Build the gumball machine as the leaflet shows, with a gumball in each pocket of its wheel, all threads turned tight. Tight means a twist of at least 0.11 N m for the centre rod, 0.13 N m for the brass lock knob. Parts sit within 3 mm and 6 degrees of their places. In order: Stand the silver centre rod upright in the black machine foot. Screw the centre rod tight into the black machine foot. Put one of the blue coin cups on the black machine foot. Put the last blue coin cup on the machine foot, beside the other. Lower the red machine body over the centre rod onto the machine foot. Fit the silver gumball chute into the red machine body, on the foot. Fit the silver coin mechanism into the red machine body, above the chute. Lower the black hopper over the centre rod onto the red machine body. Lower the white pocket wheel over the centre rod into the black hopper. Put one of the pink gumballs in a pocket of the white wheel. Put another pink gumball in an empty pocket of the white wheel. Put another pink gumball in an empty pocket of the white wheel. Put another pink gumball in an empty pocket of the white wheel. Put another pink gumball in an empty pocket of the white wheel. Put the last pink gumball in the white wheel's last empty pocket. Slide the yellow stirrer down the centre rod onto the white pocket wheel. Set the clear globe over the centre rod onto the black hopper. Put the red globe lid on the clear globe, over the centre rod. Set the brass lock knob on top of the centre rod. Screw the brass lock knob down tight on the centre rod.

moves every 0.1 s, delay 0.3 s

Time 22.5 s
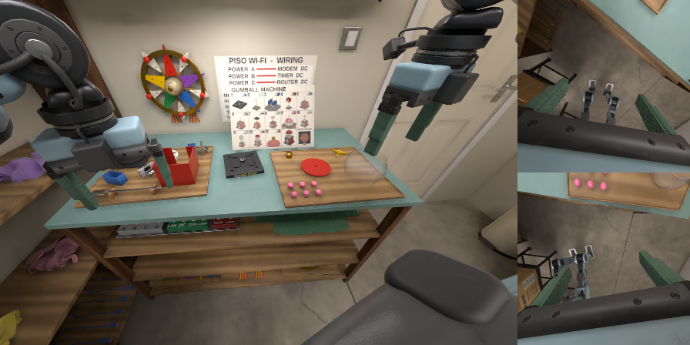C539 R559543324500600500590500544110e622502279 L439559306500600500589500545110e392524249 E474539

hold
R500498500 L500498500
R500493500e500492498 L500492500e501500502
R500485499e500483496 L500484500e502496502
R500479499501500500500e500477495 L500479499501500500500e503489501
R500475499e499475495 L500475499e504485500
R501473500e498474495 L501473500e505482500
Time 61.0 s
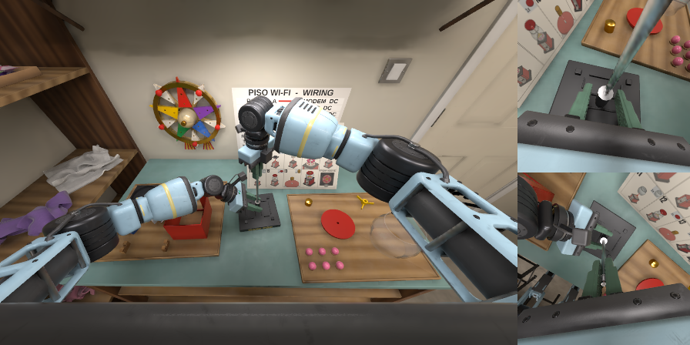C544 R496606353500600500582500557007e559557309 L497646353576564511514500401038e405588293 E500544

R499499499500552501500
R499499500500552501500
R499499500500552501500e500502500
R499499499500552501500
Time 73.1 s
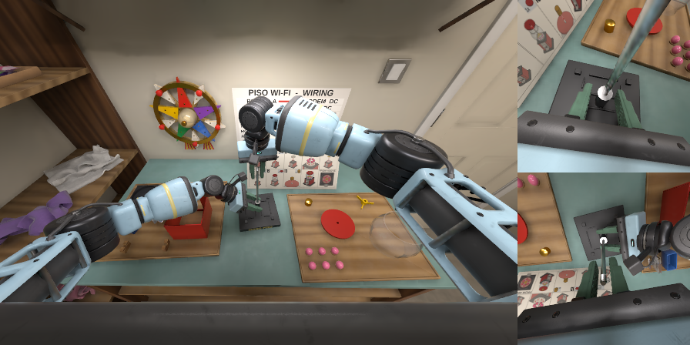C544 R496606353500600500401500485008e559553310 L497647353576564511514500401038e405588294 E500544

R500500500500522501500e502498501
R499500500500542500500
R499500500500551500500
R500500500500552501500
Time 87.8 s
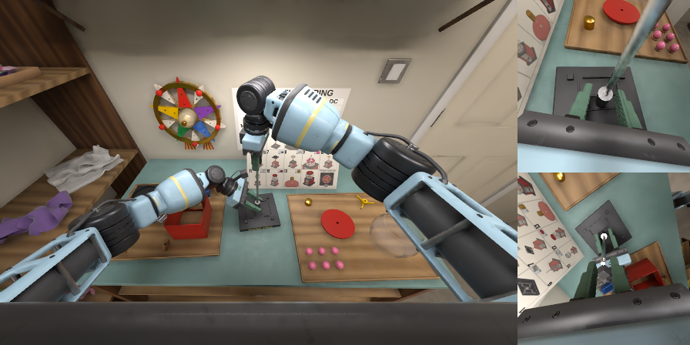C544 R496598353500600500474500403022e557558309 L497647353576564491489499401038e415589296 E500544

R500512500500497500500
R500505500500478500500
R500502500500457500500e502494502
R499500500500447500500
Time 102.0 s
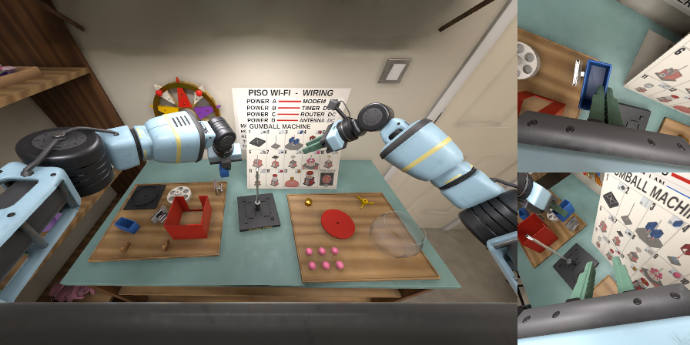C544 R538594375438570535549500587029e609571290 L468616380493594532598500520002e419548308 E500544

L546482492500501500500e535490501
Re501497500 L548489488500501500500e536493499
L549494486500502500500e537498497
L546502484e535502496
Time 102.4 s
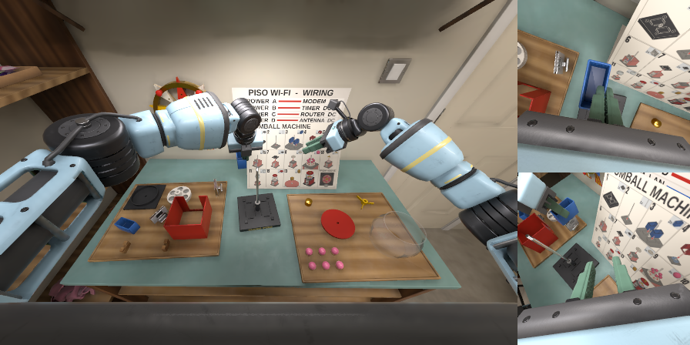C544 R538594375438570535549500587029e609571290 L488605378494594532598500518002e434544310 E500544

L541511482
L533519481501501500500
L524525480
L515534479500501499500
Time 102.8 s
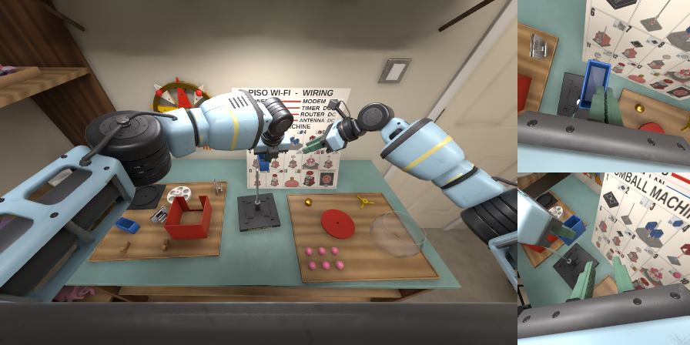C544 R538594375438570535549500587029e609570290 L507606371494595532599500517002e449545308 E500544

L508541479
L502547479e498520499
L498547479e496519499
L488542481e487518501
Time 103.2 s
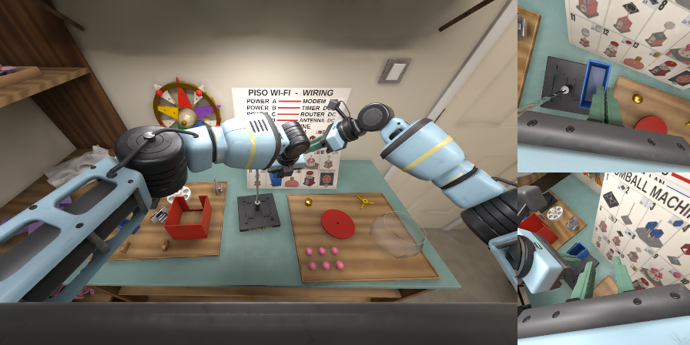C544 R538594375438570535549500587029e609570290 L515620362495594533599500515002e452552308 E500544

L480537484e480516502
L481528491
L487521496
L494511499
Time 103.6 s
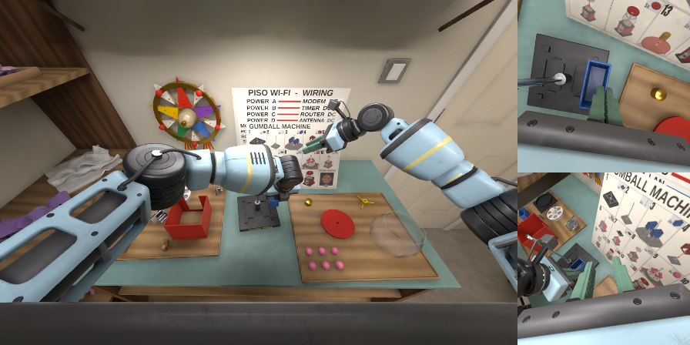C544 R538595375438570535549500587029e609570290 L511639354495594533599500515002e447560308 E500544

hold
hold
hold
L497501502
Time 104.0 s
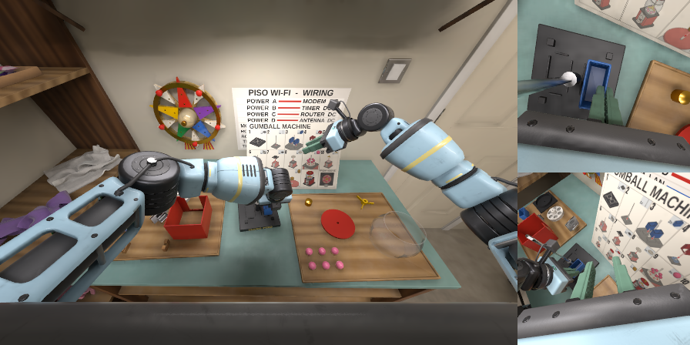C544 R538594375438570535549500587029e609570290 L507645353495594533599500515002e445563308 E500544

L494502503500500501500
hold
hold
hold
L500500500
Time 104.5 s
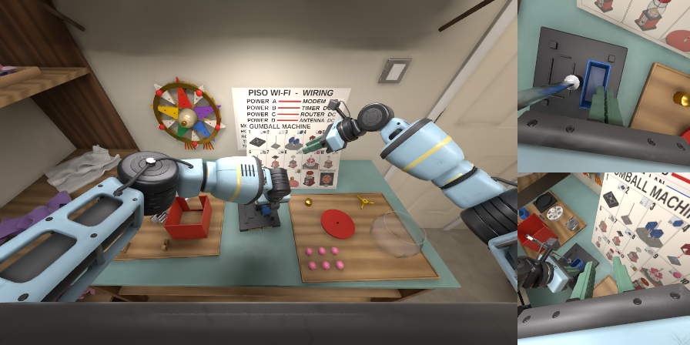C544 R538594375438570535549500587029e609570290 L506645354495594533599500515002e444563308 E500544

L500501501
L499502501
L500503500
L500504500500500499500
L501505500
L500506500
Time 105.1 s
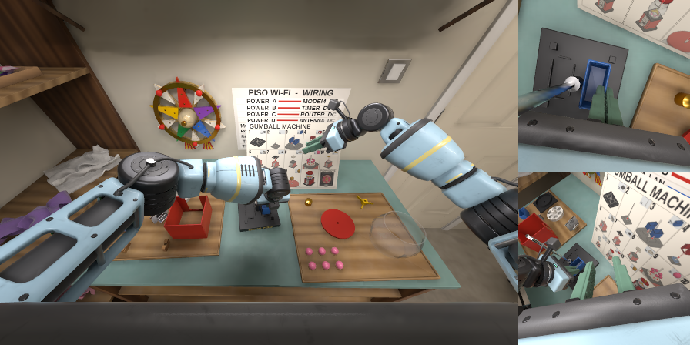C544 R538594375438570535549500587029e609570290 L506646354495594533599500515002e444563308 E500544

L499506500
L498506499
hold
L499506500
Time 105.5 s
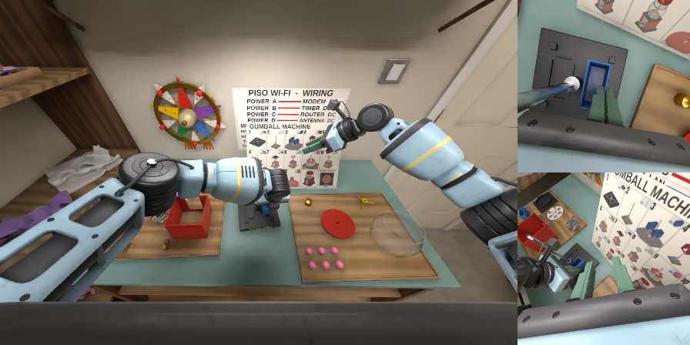C544 R538594376438570535549500587029e609570291 L506646354495594534599500515002e444564308 E500544

L500506500
hold
L501506501
L500506501
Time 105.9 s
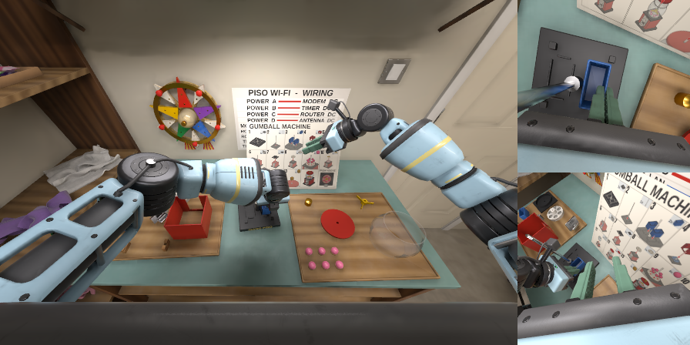C544 R538595376438570535549500587029e609570291 L506646354495594534599500515002e444564308 E500544

L499506500
L499507499
L499508500
L499507500
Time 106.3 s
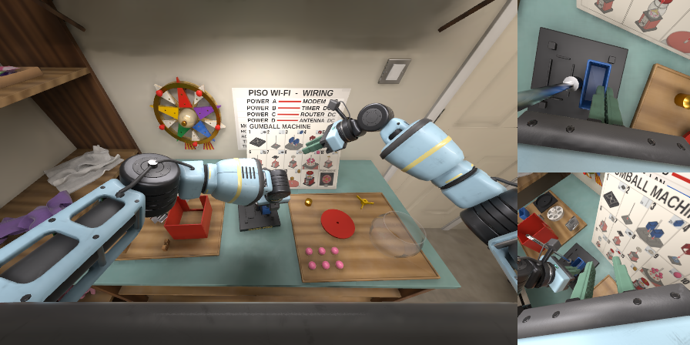C544 R538594375438570535549500587029e609570291 L506647354495594534599500515002e444564308 E500544

hold
hold
L499504501
L499502501
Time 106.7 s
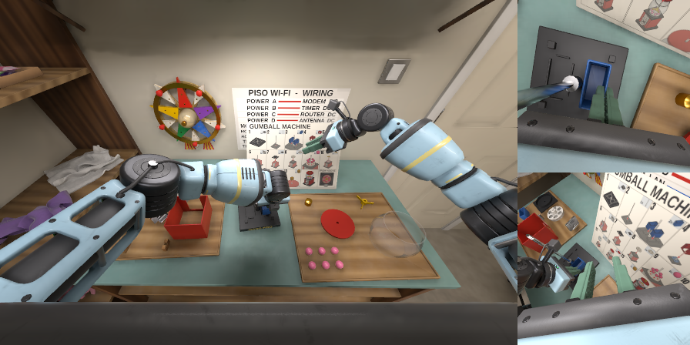C544 R538594375438570535549500587029e609570291 L506647354495594534599500515002e444564308 E500544

L499501501
R500500501
L500502499
hold
L500502498
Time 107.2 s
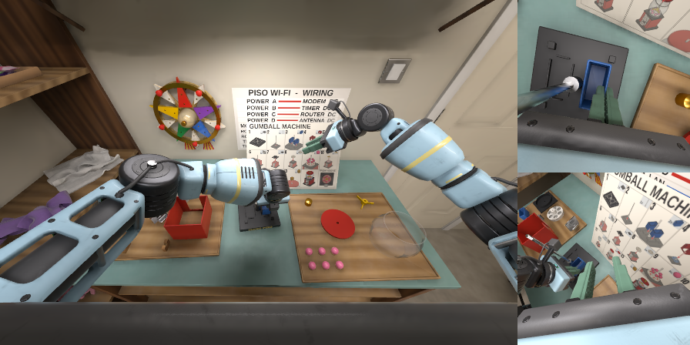C544 R538594375438570535549500587029e609570290 L506647354495594533599500515002e444564307 E500544

L499502497
L499502498
L498502500
L498502501
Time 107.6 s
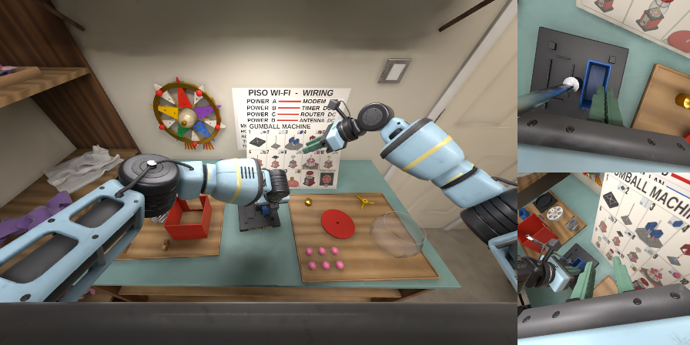C544 R538594376438570535549500587029e609570290 L506647354495594534599500515002e444564307 E500544

L498502502
L499502503
L500502502
L502502500
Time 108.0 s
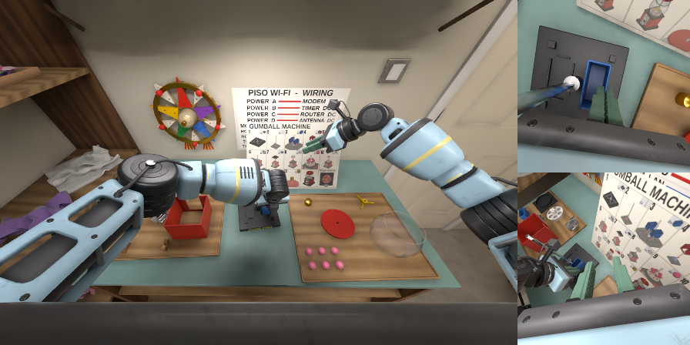C544 R538594376438570535549500587029e609570291 L505647354496594533599499515002e443564308 E500544

L503502499
L502502497
L500502496
L499502496
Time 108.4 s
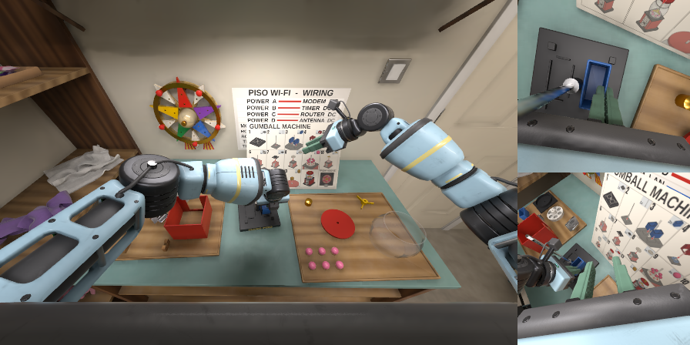C544 R538594376438570535549500587029e609570290 L506647354495594533599500515002e445565307 E500544

L497502498
L498502500499500500500e500498501
L499502502
L499504502
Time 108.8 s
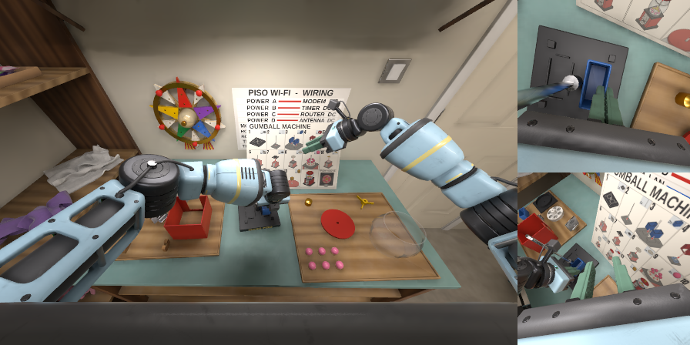C544 R538594376438570535549500587029e609570290 L506647353495594534599500515002e443564307 E500544

L499506502
hold
hold
hold
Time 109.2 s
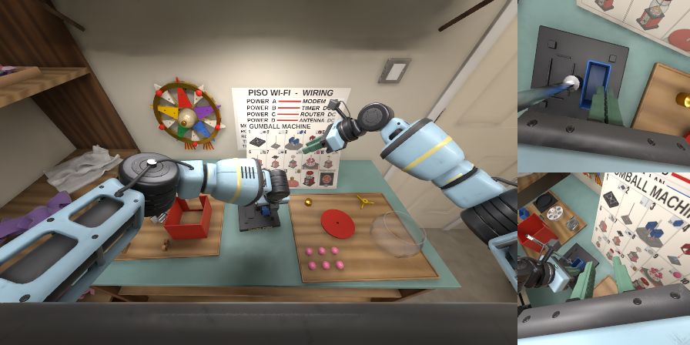C544 R538594375438570535549500587029e609570291 L506647354495594534599500515002e444564308 E500544

hold
L499502501
L499499500
L499496500
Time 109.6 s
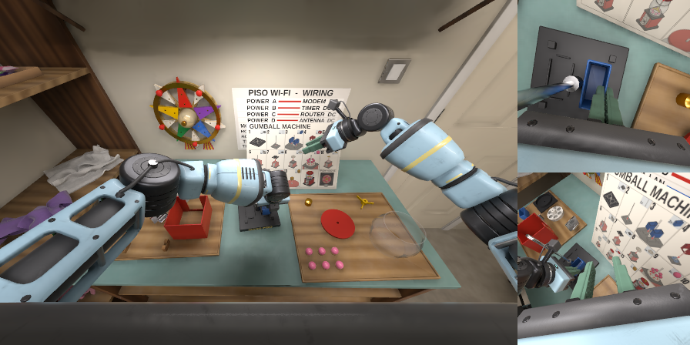C544 R538594375438570535549500587029e609570291 L506647354495594534599500515002e444564308 E500544

L500494500
L500495500
L500498500
hold
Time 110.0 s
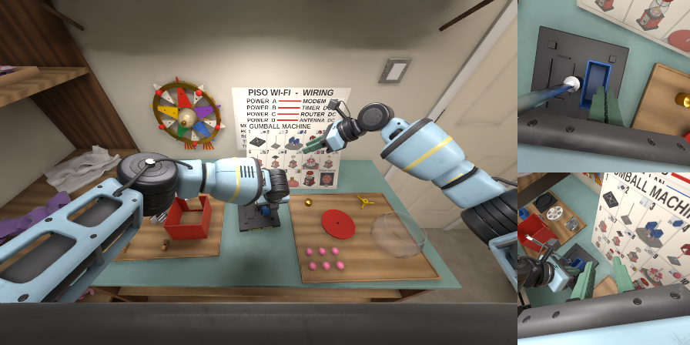C544 R538594375438570535549500587029e609570290 L506645354495594533599500515002e443563308 E500544

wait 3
L500501499
L501502498
L501503498
L501504499
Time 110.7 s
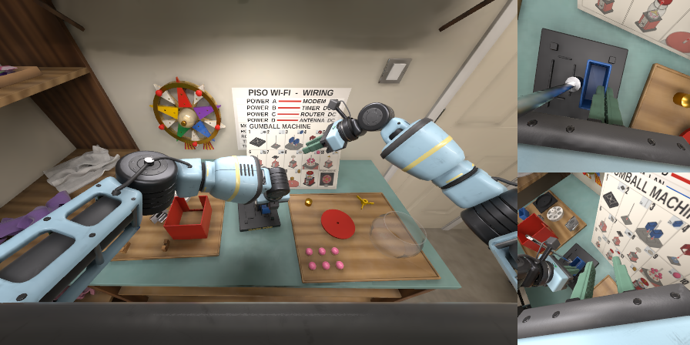C544 R538594375438570535549500587029e609570290 L506645354495594533599500515002e443563308 E500544

L500504500
L501503500
L500502500
L499502499
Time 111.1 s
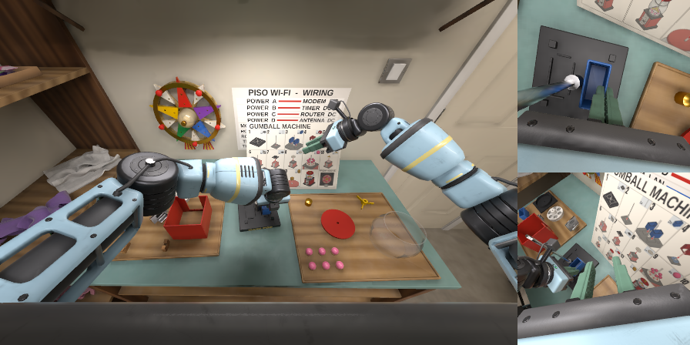C544 R538594375438570535549500587029e609570290 L506646353495594533599500515002e444564307 E500544

L498502499
L498502500
L499502500
L500503500
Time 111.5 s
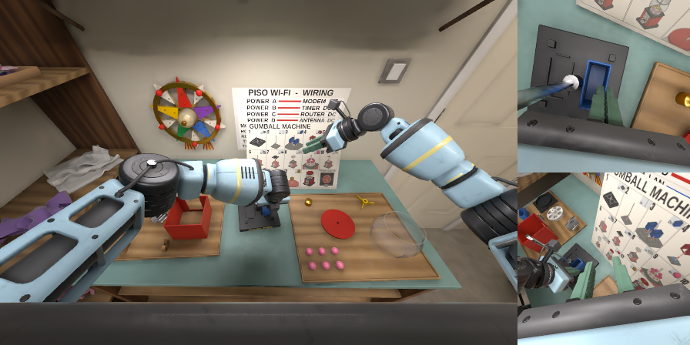C544 R538594375438570535549500587029e609570290 L506647353495594534599500515002e444564307 E500544

L501503500
L501503500
hold
L500504500
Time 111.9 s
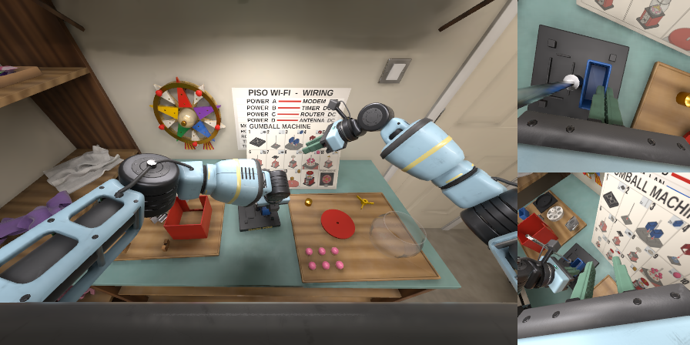C544 R538594375438570535549500587029e609570290 L506647353495594534599500515002e444564308 E500544

hold
L499505500
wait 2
L499503500
L500501501
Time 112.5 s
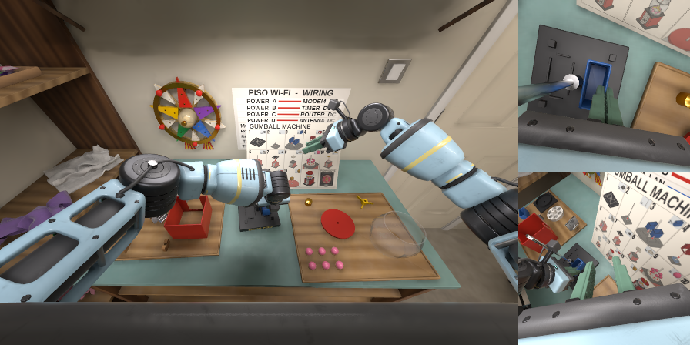C544 R538594375438570535549500587029e609570291 L506647353495594534599500515002e444564308 E500544

hold
hold
L501501499
hold
L500501498
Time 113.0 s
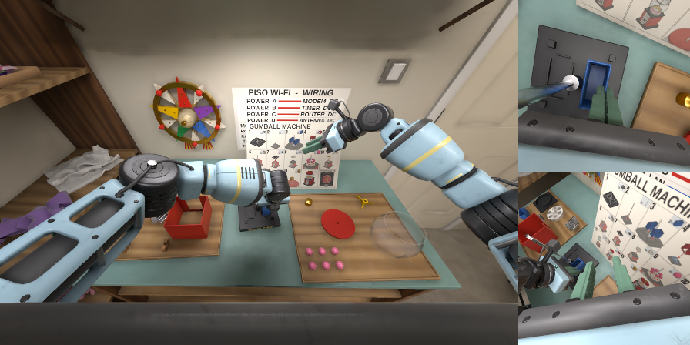C544 R538594375438570535549500587029e609570290 L506647353495594533599500515002e444564307 E500544

L499501498
L498501499
L497501501
L498500502
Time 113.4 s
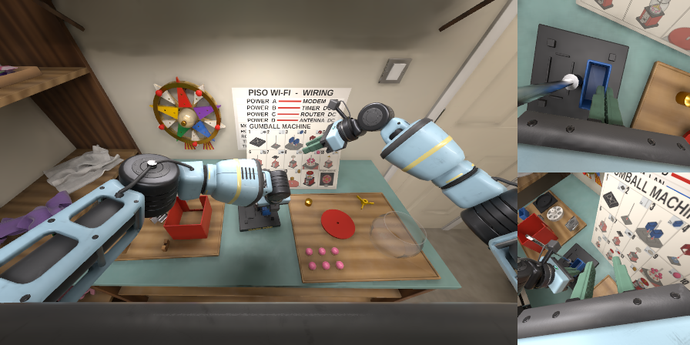C544 R538594375438570535549500587029e609570290 L506647353495594533599500515002e444564307 E500544

L498500503
L500500503
L501500503
L502500503
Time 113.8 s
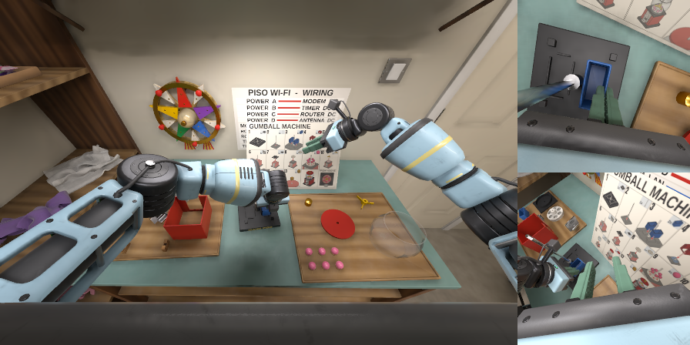C544 R538594375438570535549500587029e609570290 L506647353496594532599499515002e443564307 E500544

L502500501
L501500500
L500500499
L499500498
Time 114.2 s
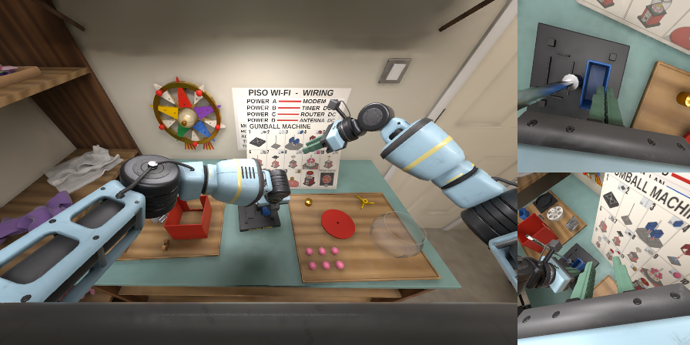C544 R538594375438570535549500587029e609570290 L506647353495594532599500515002e444565307 E500544

L498500498
L498500501e501496500
L500501502e503497500
L500502502
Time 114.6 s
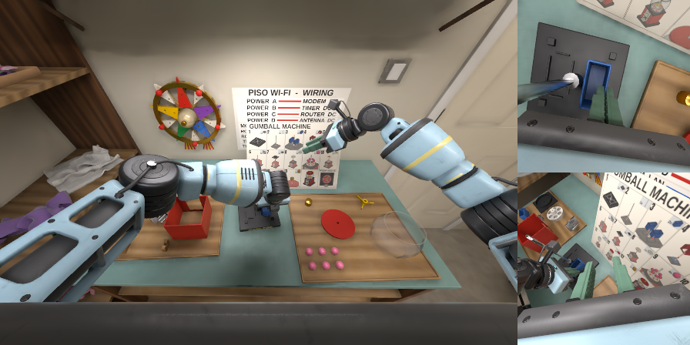C544 R538594375438570535549500587029e609570290 L506647352495594533599500515002e443565307 E500544

L500504501
hold
hold
hold
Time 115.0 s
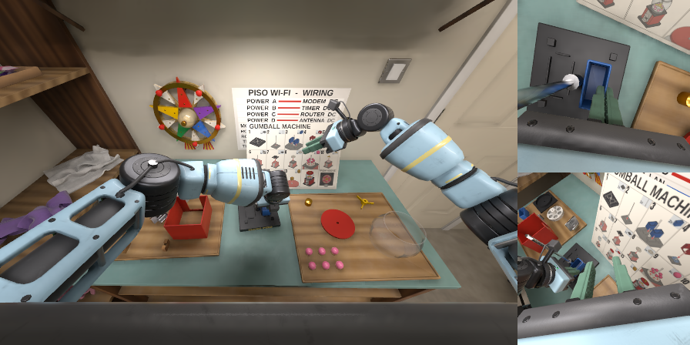C544 R538594375438570535549500587029e609570291 L506648353495594533599500515002e444564308 E500544

L500503501501500500511
hold
hold
hold
hold
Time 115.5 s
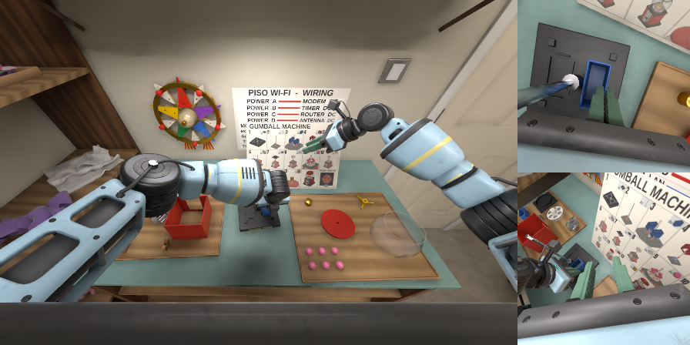C544 R538595375438570535549500587029e609570290 L506648353495594533599500515013e445565307 E500544

hold
hold
L500488499
L498475496500500500505
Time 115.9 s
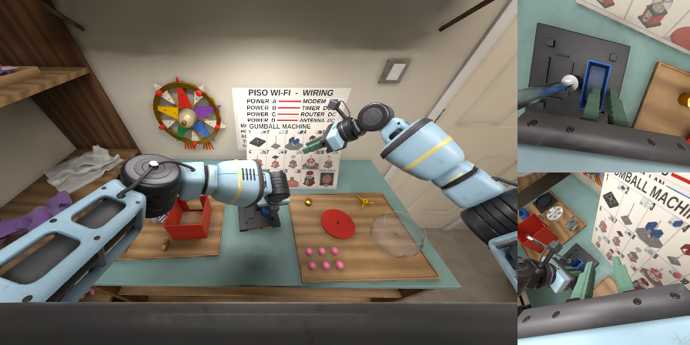C544 R538594375438570535549500587029e609570290 L506648353495594533599500515013e445564307 E500544

L490468490500501500500
L480471482499502500507
L470474477499503500500e461475503
L463479473500504500508e456476500
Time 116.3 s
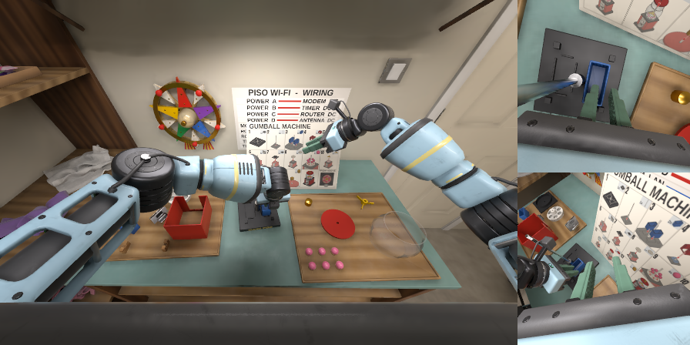C544 R538594375438570535549500587029e609570290 L503638350495594533599500514024e440559309 E500544

L459483473500504501500e453481496
L457487475499504501507e453485493
L455489479499505500500e452486489
L452492482499505500508e451488485
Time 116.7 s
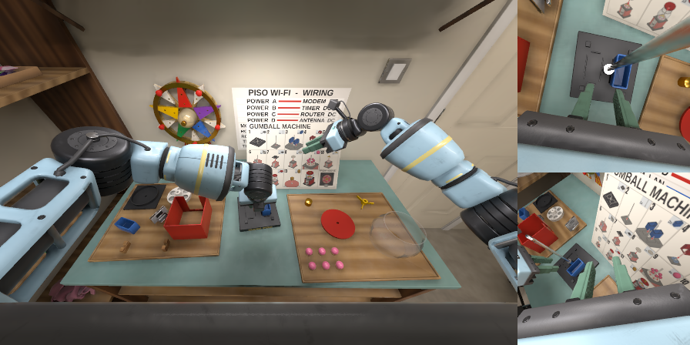C544 R538594375438570535549500587029e609570290 L489630340497594534600500509033e421549309 E500544

L450495486499504501500e451491481
L449499489500505501507e451494477
L448500492500505500500e451495473
L447500493500505500508e452496468
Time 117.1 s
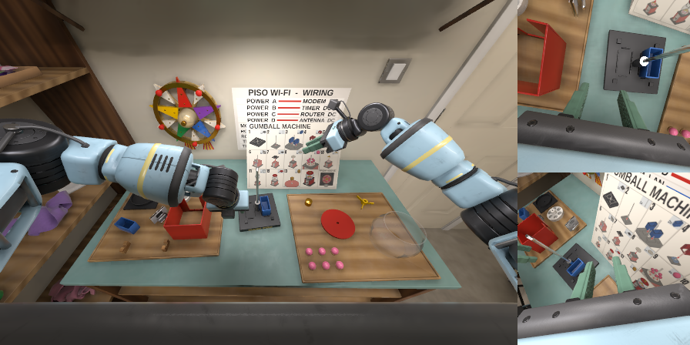C544 R538594375438570535549500587029e609570290 L469626332499594533600500502048e400544302 E500544

L448500492499505500500e454497464
L448499493500505500507e457498460
L447502493500504501500e460500458
L448501493500504501508e463503455
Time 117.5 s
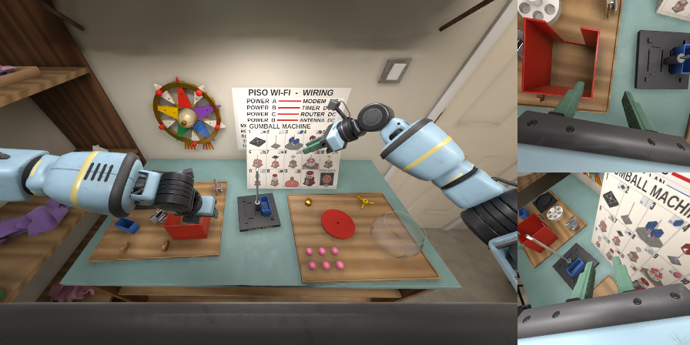C544 R538594375438570535549500587029e609570290 L446625328503594533600499494063e378542288 E500544

L448500493500505500500e465510449
L448500493500505500506
L447501495500505500500
L448504497500505500503
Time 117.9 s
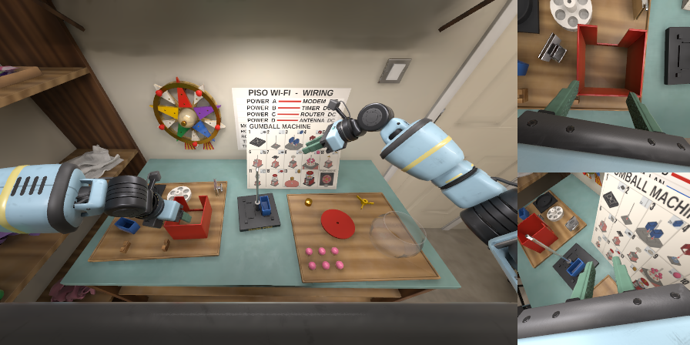C544 R538594376438570535549500587029e609570290 L421626324505594533599499486084e361544268 E500544

L450507502500504501500
L451509506500504501500
L452512510500505500500
L453515513500505500500
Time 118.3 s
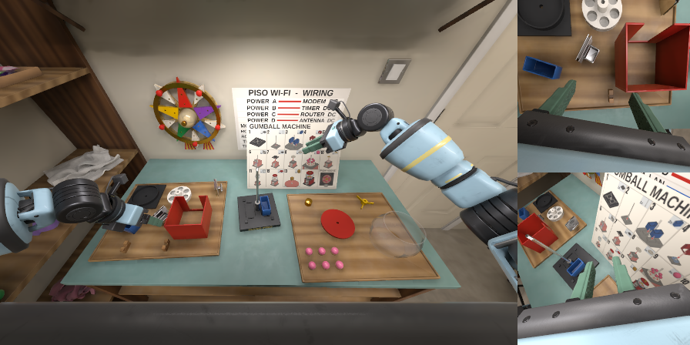C544 R538595376438570535549500587029e609570291 L401627323507594533598500480087e354548249 E500544

L455516516500504500500
L459515516501503500500
L470511512501503501500
L481507507
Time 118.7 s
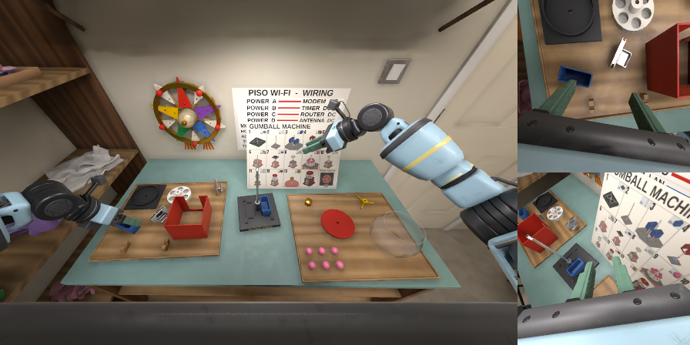C544 R538594376438570535549500587029e609570291 L380633328510594532596499473087e353549245 E500544

L491503504
L498501501500500500500
hold
hold
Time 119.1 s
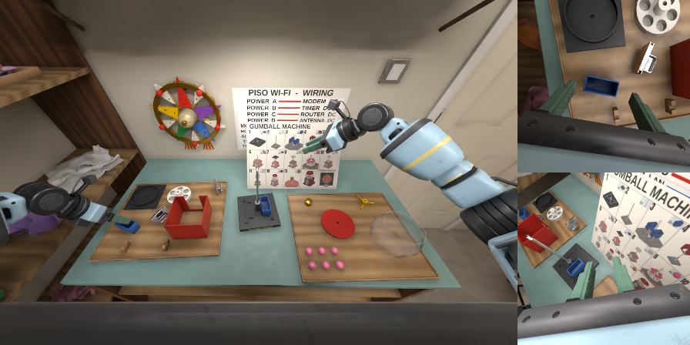C544 R538594376438570535549500587029e609570290 L371637332510594532596500471087e353550247 E500544

L500505501
L501512502
L502521504
L502527505
L501527504
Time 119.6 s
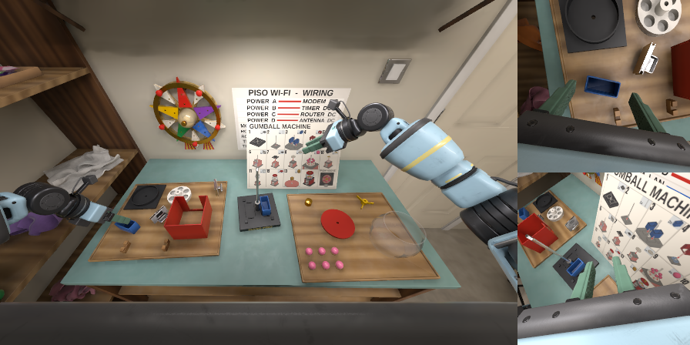C544 R538594376438570535549500587029e609570291 L371639332510594532596500471087e354550249 E500544

L501523502
L500516501
L500510500
L500505500
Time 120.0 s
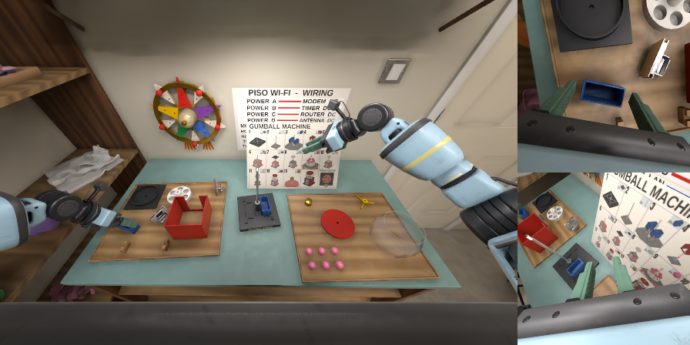C544 R538595376438570535549500587029e609570290 L371651334510594532596500471087e356554255 E500544

hold
hold
L500500500500500500460
L500500500500500500460
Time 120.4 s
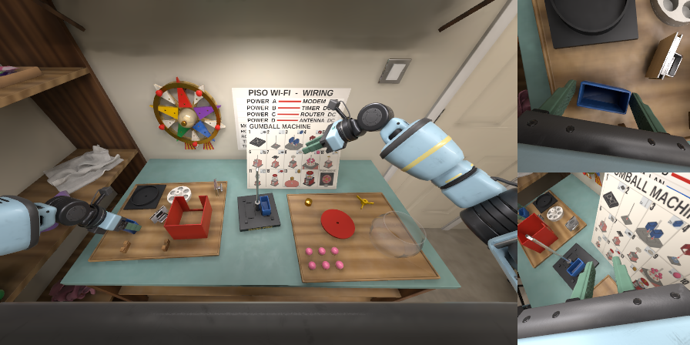C544 R538594376438570535549500587029e609570290 L371653334510594532596500471087e356555257 E500544

L500500500500500500460
L500500500500500500460
L500500500500500500490
L500500500500500500490
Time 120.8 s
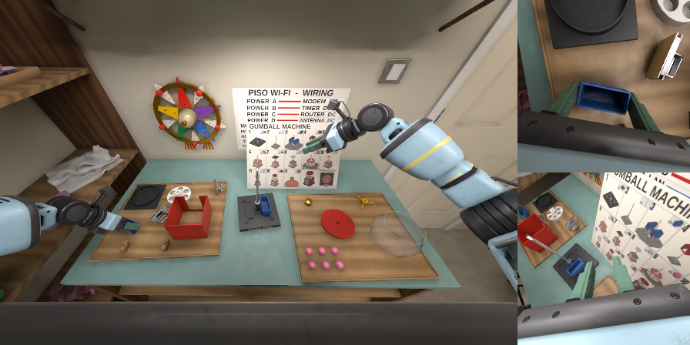C544 R538595376438570535549500587029e609570290 L371653334510594532596500471070e356555257 E500544

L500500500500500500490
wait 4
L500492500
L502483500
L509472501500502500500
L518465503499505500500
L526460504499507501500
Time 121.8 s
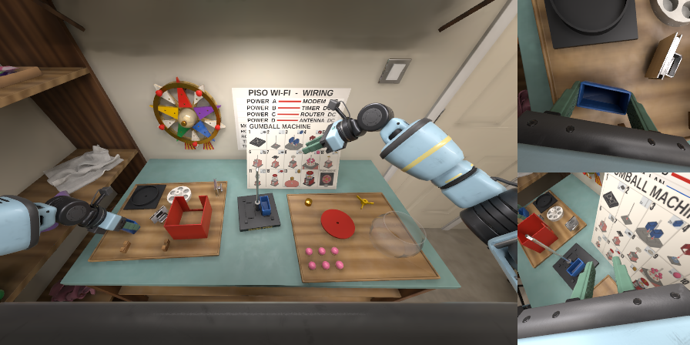C544 R538595376438570535549500587029e609570290 L372650334510594532596500471069e356553255 E500544

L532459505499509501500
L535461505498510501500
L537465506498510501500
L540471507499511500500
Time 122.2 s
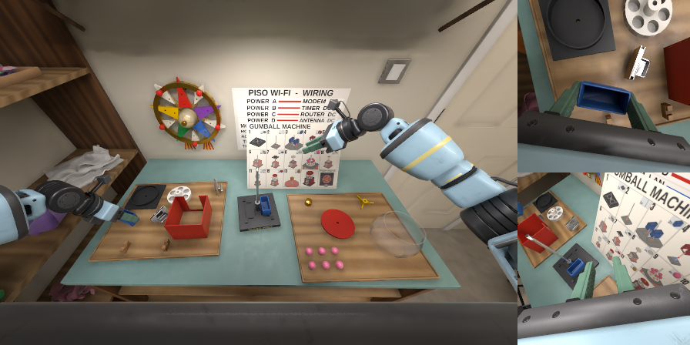C544 R538594376438570535549500587029e609570290 L381635336512594531593500463070e355550253 E500544

L543477507499512500500
L547485507499513500500e512492527
L550492507499514500500e515492531
L552496508499515500500e519495534
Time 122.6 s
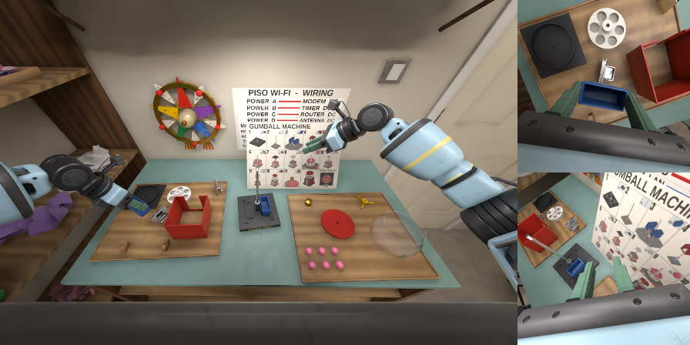C544 R538595376438570535549500587029e609570290 L400620339516595526584500446069e357547259 E500544

L554498508499515500500e522497535
L555499508500515500500e525497535
L554501508500515500500e527499534
L554500508500515499500e530500533
